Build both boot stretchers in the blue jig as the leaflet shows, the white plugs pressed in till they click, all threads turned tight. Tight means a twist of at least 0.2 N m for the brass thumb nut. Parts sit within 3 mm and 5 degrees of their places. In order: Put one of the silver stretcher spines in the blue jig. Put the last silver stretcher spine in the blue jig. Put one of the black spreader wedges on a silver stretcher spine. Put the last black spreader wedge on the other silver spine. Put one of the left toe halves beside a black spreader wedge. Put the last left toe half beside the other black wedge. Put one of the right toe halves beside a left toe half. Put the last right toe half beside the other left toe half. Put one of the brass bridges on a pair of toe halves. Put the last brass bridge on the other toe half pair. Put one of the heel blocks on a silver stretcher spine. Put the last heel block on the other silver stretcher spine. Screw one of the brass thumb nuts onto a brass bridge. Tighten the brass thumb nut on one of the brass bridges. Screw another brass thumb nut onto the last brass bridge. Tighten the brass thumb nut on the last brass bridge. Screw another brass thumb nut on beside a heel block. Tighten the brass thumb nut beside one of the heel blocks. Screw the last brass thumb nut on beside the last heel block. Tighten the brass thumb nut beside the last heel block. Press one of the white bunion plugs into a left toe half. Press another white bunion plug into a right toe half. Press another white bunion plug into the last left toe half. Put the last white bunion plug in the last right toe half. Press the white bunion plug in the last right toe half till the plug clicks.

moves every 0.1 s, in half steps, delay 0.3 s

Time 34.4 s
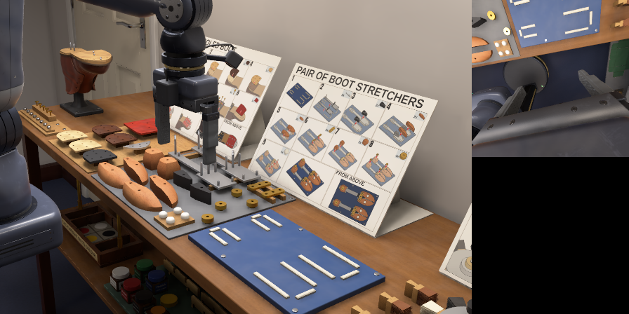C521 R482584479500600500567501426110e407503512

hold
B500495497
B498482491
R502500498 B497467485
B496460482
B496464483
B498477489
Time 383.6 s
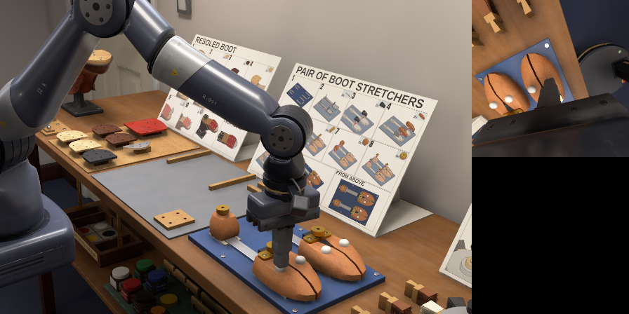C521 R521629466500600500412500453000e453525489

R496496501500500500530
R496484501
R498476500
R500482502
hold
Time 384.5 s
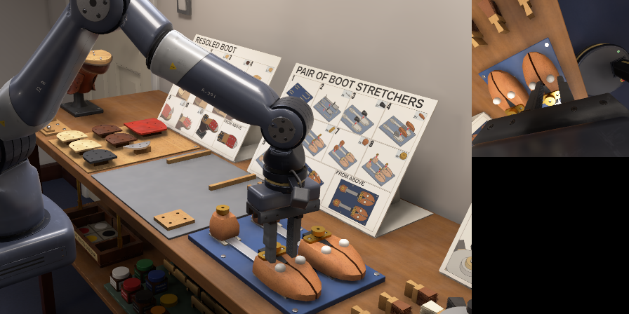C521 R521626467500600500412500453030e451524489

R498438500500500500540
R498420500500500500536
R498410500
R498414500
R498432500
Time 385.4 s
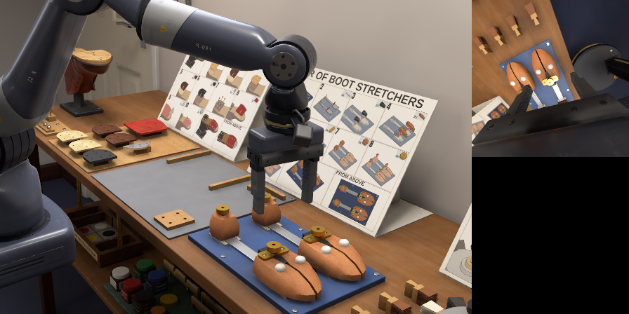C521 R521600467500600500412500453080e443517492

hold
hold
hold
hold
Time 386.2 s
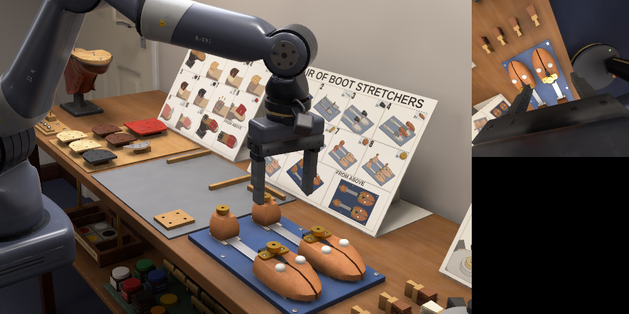C521 R521598466500600500412500453080e443517492

hold
hold
hold
hold
hold
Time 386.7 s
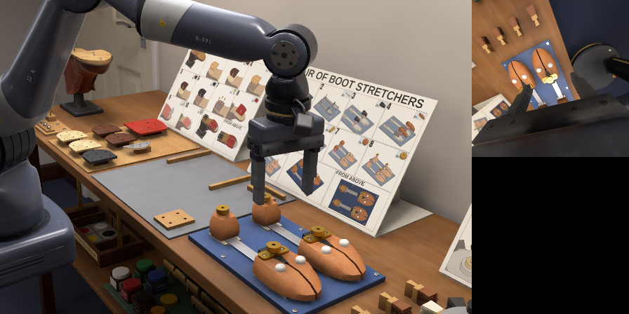C521 R521598466500600500412500453080e443517492

done
